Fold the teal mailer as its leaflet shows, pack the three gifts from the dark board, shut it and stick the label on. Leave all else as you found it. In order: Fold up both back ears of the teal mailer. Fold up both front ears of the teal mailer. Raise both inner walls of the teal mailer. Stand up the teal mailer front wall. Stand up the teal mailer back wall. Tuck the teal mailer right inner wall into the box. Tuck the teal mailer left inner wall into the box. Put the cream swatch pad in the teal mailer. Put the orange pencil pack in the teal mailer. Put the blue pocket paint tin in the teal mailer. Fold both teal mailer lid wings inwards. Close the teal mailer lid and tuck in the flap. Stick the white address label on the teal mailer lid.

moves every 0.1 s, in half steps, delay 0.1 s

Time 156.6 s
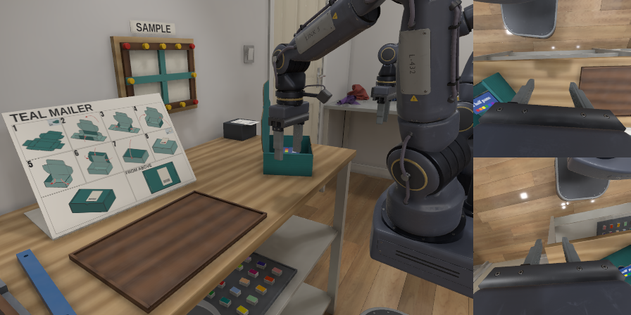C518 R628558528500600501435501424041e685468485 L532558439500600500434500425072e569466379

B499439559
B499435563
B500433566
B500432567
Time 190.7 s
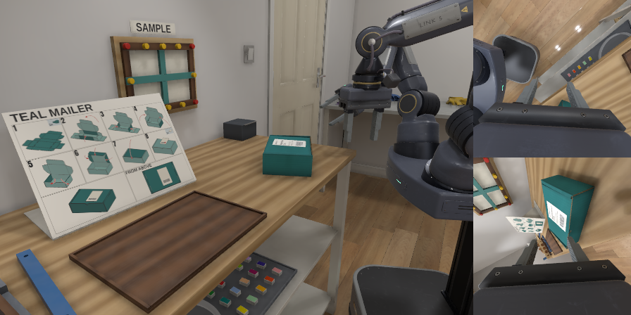C518 R576550523416544469549587490061e660480596 L576551442500600500401500486060e646467416

hold
hold
hold
hold
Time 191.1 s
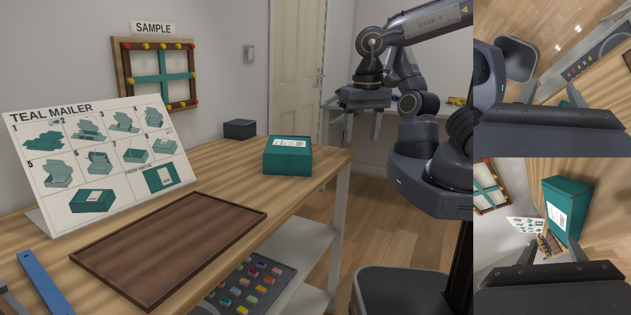C518 R576550523416544469549587490061e660480596 L576551442500600500401500486060e646467416

done
